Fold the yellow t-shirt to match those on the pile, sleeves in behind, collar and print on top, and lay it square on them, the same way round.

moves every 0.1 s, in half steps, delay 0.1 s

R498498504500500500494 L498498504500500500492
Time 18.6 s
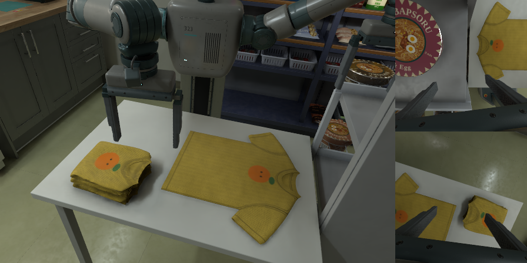C537 R479603371500600500401500511128e433547442 L623584413500600500401500511128e655520493

R507502522500508500500 L482498504500492500500
R518506551500522500495 L455498508500480500486
R529512577500536500500 L432500509500470500500
R533514590500544500494 L419502511500464500492
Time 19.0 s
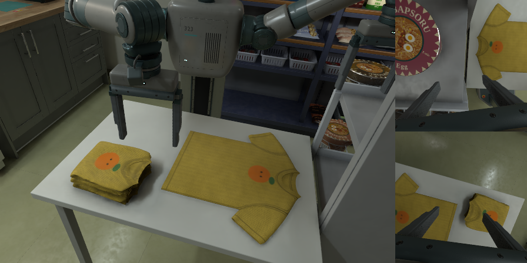C537 R482604376499600500402499520116e429546443 L618584414500600500400500503113e653518492

R534518593501546498500 L416504512500462500500
R535520591501546498495 L420508509500460500493
R534520589501546498500 L425510509500460500500e462472477
R533520586501546498494 L428512507499460502492e472486471
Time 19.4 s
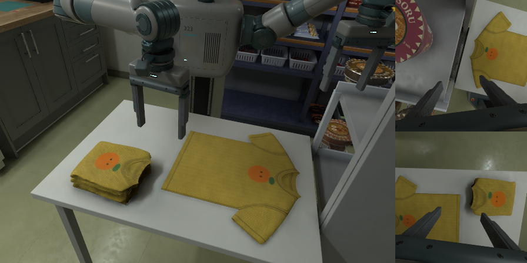C537 R487607390500600500410500543106e423544446 L605585415501600500402501482098e646512490

R532522583501546498500 L433514507499460502500e477494472
R532524581501546498494e493484510 L440516506499460502493e479498471
R529526577501548498500 L448518504500460500500e485504469
R527526573503548499494 L453518502500460500494e490510468
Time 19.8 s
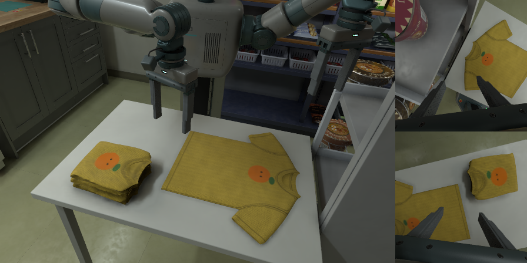C537 R493611403500600499424500565094e420541448 L596588415501600500408501461083e643511486

R527526569503548499500 L462520502500460500500e494512469
R526528566502546501494 L470524502499460502495
R525528563500546500500 L476532498499460502500e492508477
R521530561500546500495 L480542499499460502495e497516471
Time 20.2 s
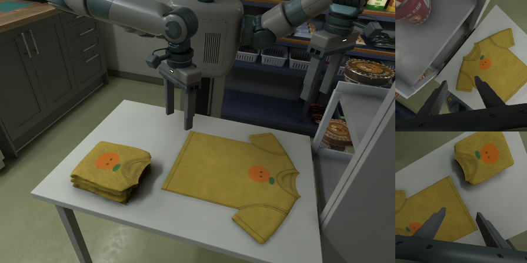C537 R497615413500600500443500582082e421538449 L590592415500600500419500441072e642512482

R519530558501546498500 L481556497500460500500e498522465
R519532553501546498494 L481568497500460500496e495522463
R519532549501546498500 L482580495500460500500
R517532548500546500494 L485586494500460500495e490520460
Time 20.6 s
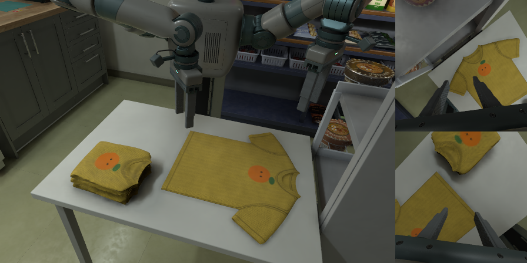C537 R500621421500600500465500594071e421537449 L588602414500600501434501425063e641515477

R515532544500546500500 L487590495500460500500e490526459
R514532542500546500494 L487594495499462502495e495534454
R512534536500548500500 L488594496497462501500e495536454
R512534533501548498495 L491590495497460501496e497540455
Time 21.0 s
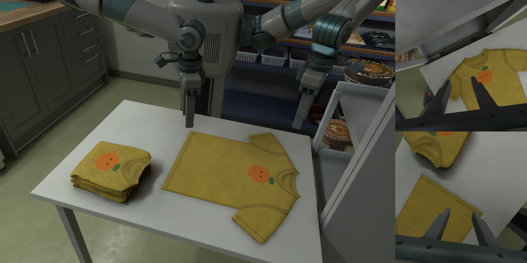C537 R503626428500600500490500600059e424535449 L586617413500600501451501413054e640519471

R509536530501546498500 L493584496498462499500e498538458
R505536528501546498496 L494576499500464500500
R506536523500542500500 L496566500500472500500
R505536521500538500500 L496560503
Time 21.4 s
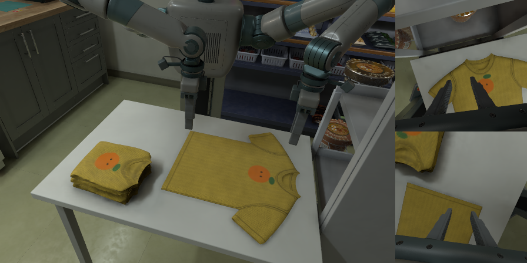C537 R504632432500600500515500599050e426535449 L585630412500600501470501405050e639524465

R504538518500526500500 L499554502
R503540515500516500500 L498550504
R501544514 L499546502
R502544510 L499544502
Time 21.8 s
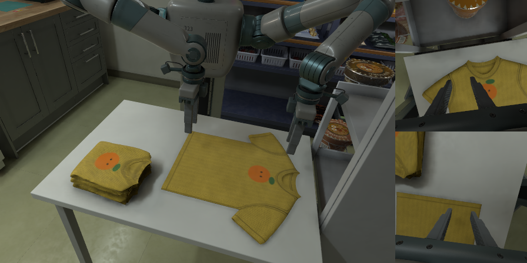C537 R505638434500600500527500596050e428537447 L585639412500600500473501404050e638527462

R501536507 L499532502
L499520502
R498510504
R498502504
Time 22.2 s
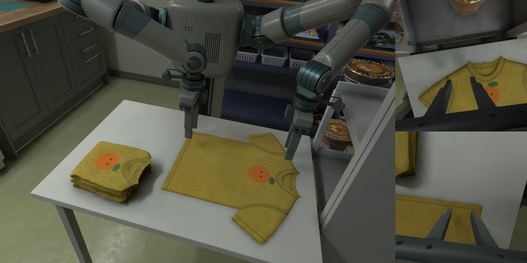C537 R505643435500600500527500596050e429540446 L585643412500600500473500404050e638528460

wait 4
L498496504
R498496504 L495494504
hold
hold
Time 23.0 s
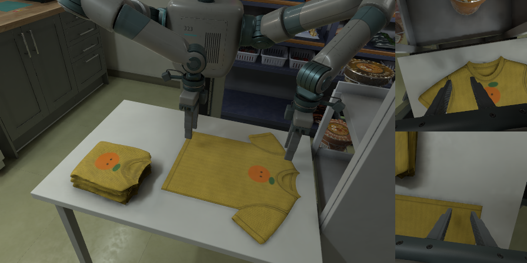C537 R505643435500600500527500596050e429540446 L585643412500600500473500404050e638528460

hold
hold
R499516502 L502516501
R501534503e510520490 L503536499
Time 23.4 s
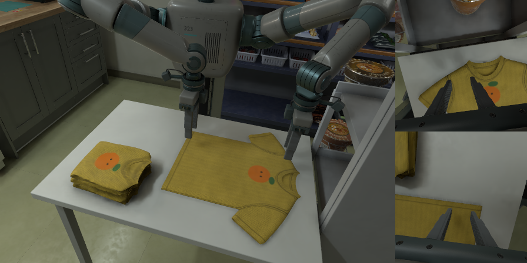C537 R505643435500600500527500596050e429540446 L585643412500600500473500404050e638528460

R502548501e512526486 L503548499
R502548501 L503548499
R502538501498500499500 L503536499499500502500
R501526503 L502526501
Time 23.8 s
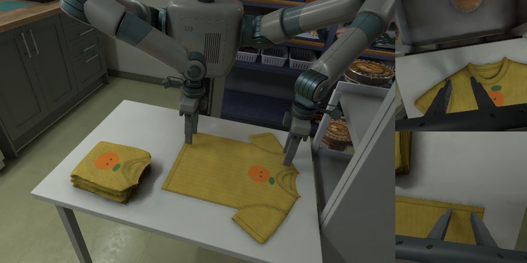C537 R506651435500600500527500596050e431544444 L586651412500600500473500404050e637532457

hold
R499506502
hold
hold
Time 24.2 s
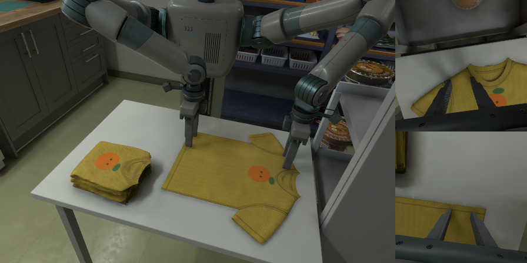C537 R506653435500600499527500596050e431545443 L586653412499600500473500404050e637533456

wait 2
L499500502
R498502504 L499502502
L499504502
L499504502
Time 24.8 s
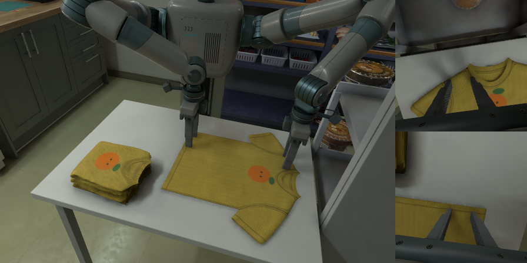C537 R506653435500600500527500596050e431545443 L586653412499600500473500404050e637533456

R499502502 L499504502
L499504502
L498506504
R499502502
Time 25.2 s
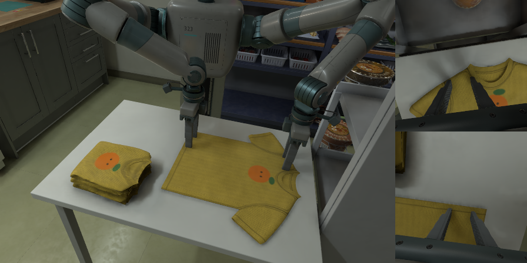C537 R506654435500600500527500596050e431545443 L586654412499600500473500404050e637534456

hold
hold
R497502501500500500493 L499502502500500500494
hold
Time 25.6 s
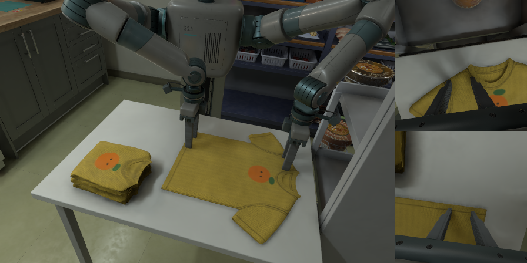C537 R506654435500600500527500596044e432546443 L586654412500600500473500404049e637533456

R499502502
R499502502 L499504502500500500497
hold
L498502504
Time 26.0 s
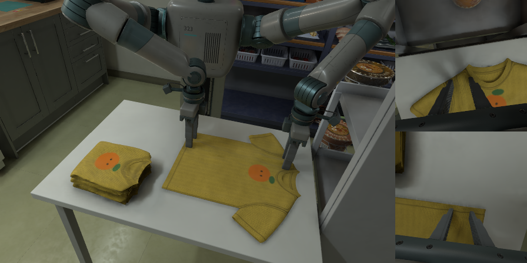C537 R506654435500600500527500596043e432546443 L586654412499600500473499404041e637534455

R499502502500500500493 L498502504501500498495
R499504502
hold
hold
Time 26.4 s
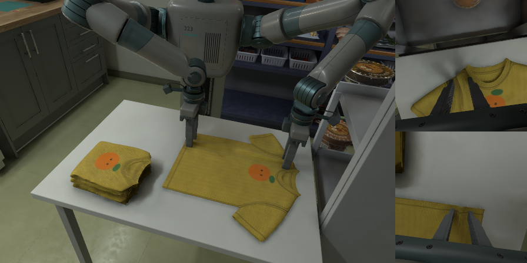C537 R506654435500600500527500596036e432546443 L586654412500600500473500404036e636533455

R497502501500500500493 L499504502500500500493
hold
hold
R499504502 L499502502
hold
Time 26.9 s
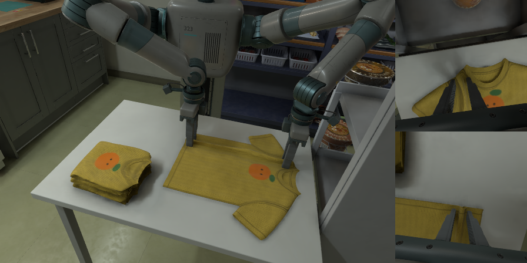C537 R506654435500600500527500596029e432546443 L586654412500600500472500404029e636533455

hold
hold
R497502501 L499504502
hold
hold
L499502502
R499504502
hold
hold
hold
R497502501 L499504502
hold
hold
R499504502 L499502502
hold
hold
hold
L499504502
R497502501
hold
L499502502
R499504502
hold
hold
L499504502
hold
R497502501
hold
L499502502
R499504502
hold
hold
L499504502
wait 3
R497502501 L499502502
hold
R497504501
L499504502
hold
R499502502
L499502502
R499504502
hold
R497504501500500500493 L499504502500500500493
hold
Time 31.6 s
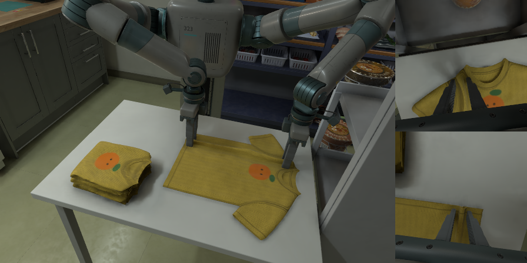C537 R506654435500600500527500596029e432546443 L586654412500600500472500404028e636533455

R497502501
hold
R498504504 L500502504
hold
hold
hold
L499504502
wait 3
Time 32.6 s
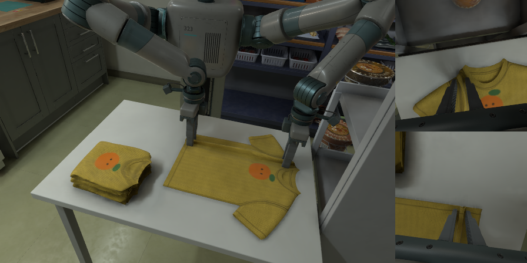C537 R506654435500600500527500596022e432546443 L586654412500600500472500404022e637533455

hold
hold
L500502504
hold
hold
L498504504
hold
hold
hold
hold
L501502503
hold
L501504503
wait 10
L498502504
hold
L498504504
hold
hold
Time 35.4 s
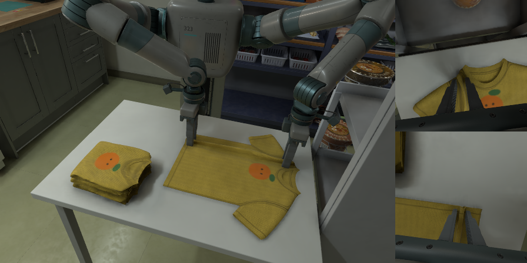C537 R506654435500600500527500596022e432546443 L586654412500600500472500404022e636533455

hold
hold
L501502503
hold
L501504503
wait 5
R497504501500500500493 L498502504500498500493
hold
L498504504
L501504503500500500497
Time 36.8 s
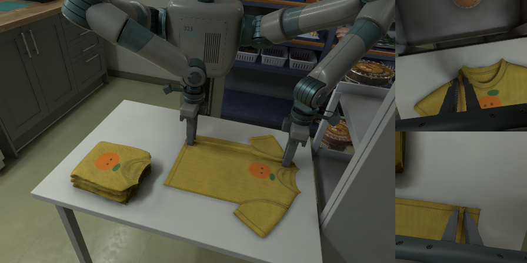C537 R506654435500600500527500596016e432546443 L586654412500600499473499404016e637533455

hold
hold
R498502504500500500493 L501504503501500498496
hold
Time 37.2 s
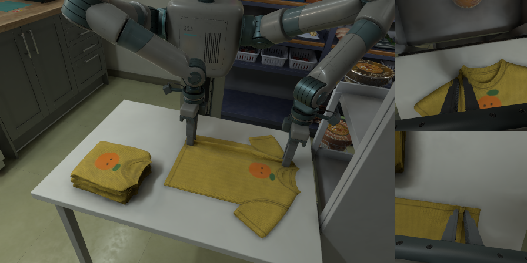C537 R506654435500600500527500596016e432546443 L586654412499600499473499404009e637533455

R498504504
hold
R499504502500500500495 L498504504500500500495
R499504502500500500495 L498504504500500500495
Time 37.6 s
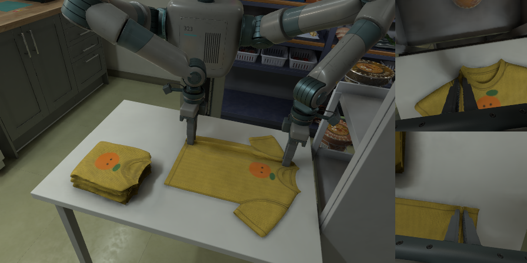C537 R506654435500600500527500596004e432546443 L586654412500600500473500404004e636533455

hold
hold
hold
R496504503500500500490 L499502502
hold
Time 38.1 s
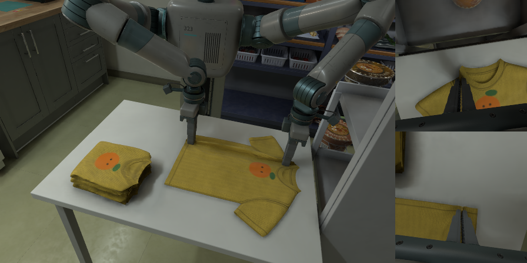C537 R506654435500600500527500596004e432546443 L586654412500600499473499404004e636533455

L499504502
hold
R499502502
hold
R499504502
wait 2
R497496501 L499496502
R497488501500498500500 L498486499502500501500
R496478498 L498478499
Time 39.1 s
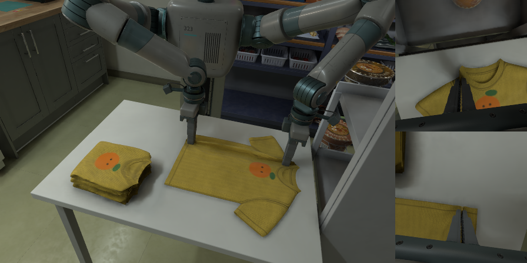C537 R506654435500600500527500596004e431546443 L586654412500600500473500404004e636533455

R496470495 L497468496
R495462493 L495462493
R493458487 L493456487
R492452482 L492452482
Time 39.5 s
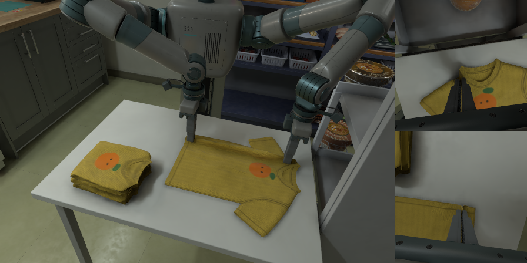C537 R506649433500600500527500596004e430543444 L585649410499600500473500404004e637531457

R490448476 L492448477
R488444471 L490446472
R489442469 L487442468
R487442466 L485440465e490498493
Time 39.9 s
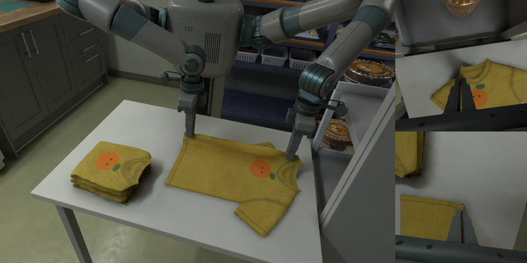C537 R504641429500600500527500596004e427540446 L584641406499600500473500404004e635528458

R486442463 L486440463e496508491
R486442463 L486442463e495510488
R486444463 L488444464e487504486
R485446465 L486446463
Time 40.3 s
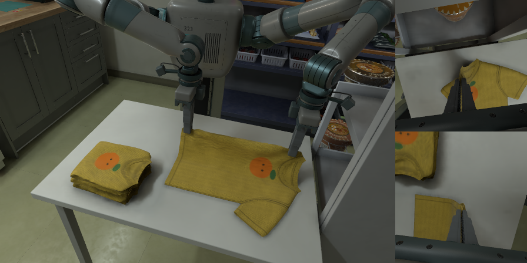C537 R502632423500600500527500596004e425537448 L582632400499600501473500404004e635529457

R484448462 L485448465
R484450462e498486508 L486448463
R483452459 L485450460
R485454460 L485452460
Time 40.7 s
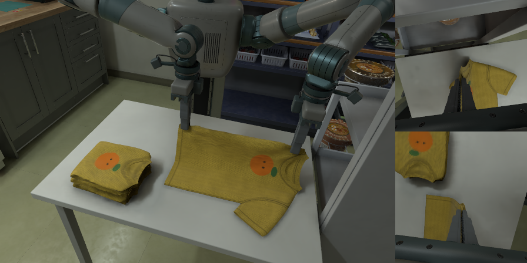C537 R500624416500600500527500596004e424535450 L580624393499600501473500404004e631527456

R485454460 L485454460e476506478
R486460463 L487458466e485516476
R486464467 L487464468e487518477
R489472474 L489470474
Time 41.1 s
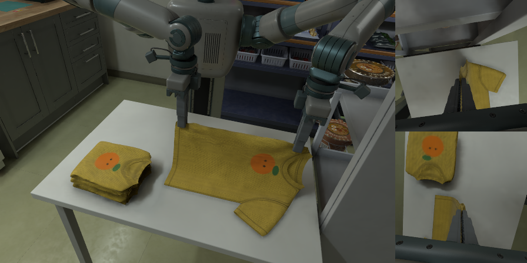C537 R498618410500600500527500596004e424534450 L578617387499600501473500404004e629528453

R491476479 L491476479
R491482484 L492482485
R493486487 L492486489
R495490493 L495490493
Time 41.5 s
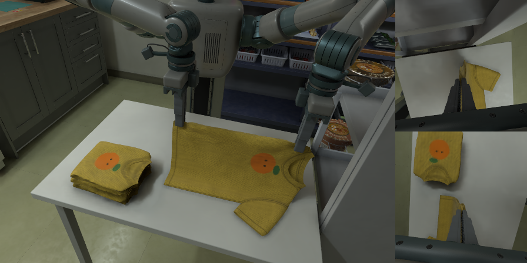C537 R497614407500600500527500596004e425533450 L577614384499600501473500404004e627528451

hold
hold
hold
hold
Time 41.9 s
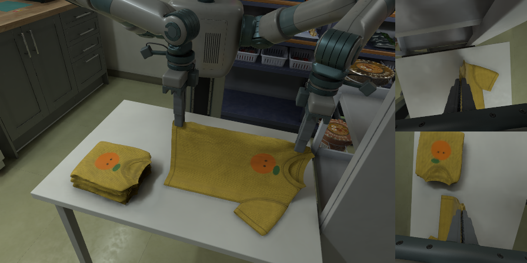C537 R497614406500600500527500596004e425533450 L577614383499600500473500404004e626528451

hold
hold
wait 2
R500508509497500501500 L500506509496502498500
R501516514495502502500 L500516513494502499500
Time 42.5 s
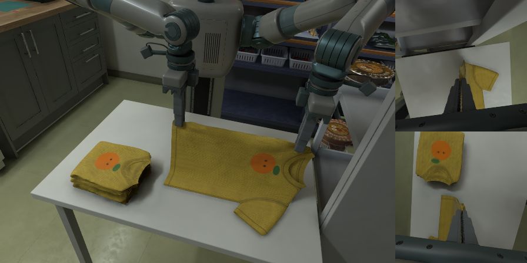C537 R497614406500600500527500596004e425533450 L577614383500600500473500404004e626528451

R501526519492502502500 L501524519490500502500
R502528522490502502500 L502526522489500503500
R503530524490500502500 L503528524489500503500
R505532525490500502500 L504530527489500503500
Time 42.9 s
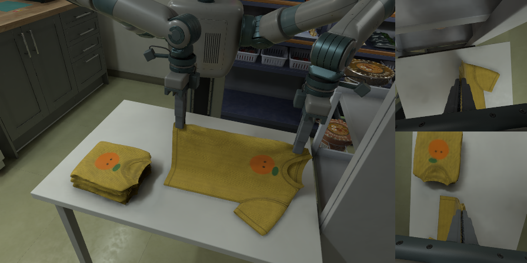C537 R497619409499600495527505596004e424533451 L577618386499600495473494404004e630528454

R504534527489500503500 L505534530489500503500
R505536530487500502500 L505534530487500502500
R505536532486500504500 L506536531486500504500
R506538535485500503500 L507538533486500504500
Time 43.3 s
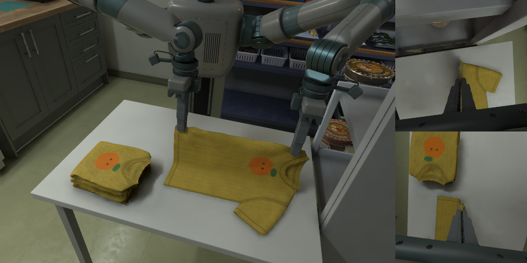C537 R498624413497599489527512595004e424532451 L578624390497599488473488405004e635529457

R506540535485500503500e521490500 L506540535484500505500
R507542538484500505500 L507542538484500505500
R506542540484500505500 L506542540484500505500e538520523
R508542540486500504500 L508542540486500504500e539524521
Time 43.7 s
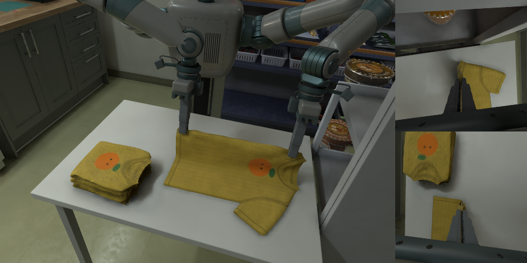C537 R500631418495598480527521594004e428530451 L580631396495598480473479406004e642531462

R508542540486500504500 L507542542486500504500
R508542540487500502500 L507540542486500504500
R507540542489500503500 L507538542489500503500
R509538543490500502500 L507536542492500502500
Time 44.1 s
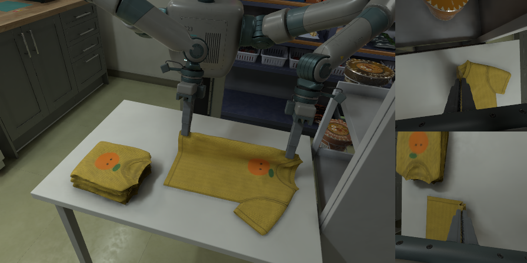C537 R501638424493596473527528592004e433530450 L581638402493596472474471408004e648535465

R509536543492500502500 L509534543492500502500
R509534543 L508534545
R509534546495500502500 L509534546495500502500
R508532548 L508532548
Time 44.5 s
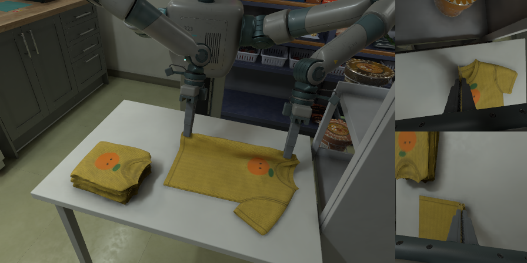C537 R503644431492595469526532591004e438532448 L583644408491595469474468409004e652538468

R508532548496500503500 L509532546497500501500
R509530546e541514488 L509528546497500501500
R509526543497500501500e540512490 L509524543
R507520538 L507520538
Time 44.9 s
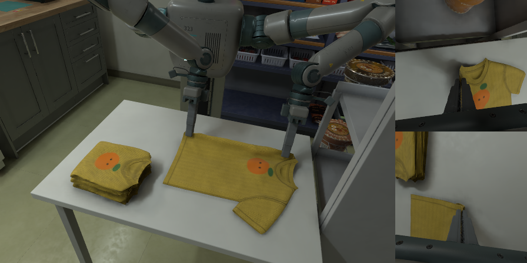C537 R504649438491594468526533591004e445534446 L584649415491594467474466410004e656543471

R505514532 L505516532
R503512529 L503512529
R503508524 L503508524
R502506522 L502504522
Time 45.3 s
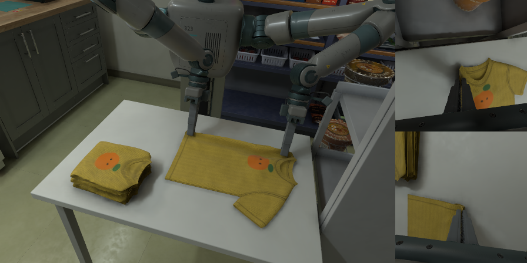C537 R505651442491594467526534590004e448535445 L585651420491594467474466409004e658545473

L503502515
L502500510498500499500
hold
hold
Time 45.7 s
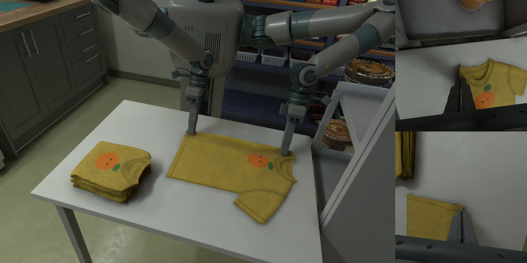C537 R506652444491594467526534590004e449535444 L586652421491594467474466410004e659546474

hold
hold
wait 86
R498498504500500500510 L499498502500500500510
L499498502500500500509
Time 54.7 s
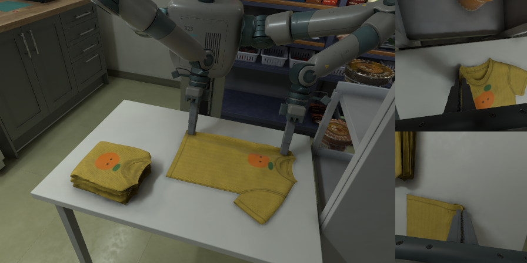C537 R506652444491594467526534590014e449535444 L586652421491594467474466410011e659546474

hold
R499498502500500500497
hold
hold
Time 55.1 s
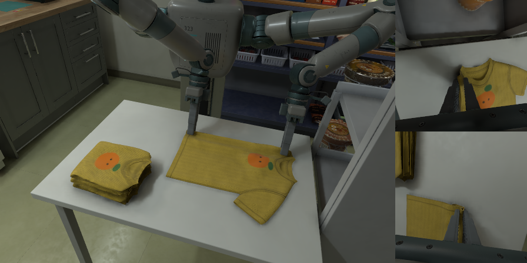C537 R506652444491594468526534591011e449535444 L586652421491594467474466410013e660546474

R498500504500500500510 L499496502500500500508
R501498507 L499496506
R502496513500500500508 L501496512500500500515
R504494518 L502494517503500499500
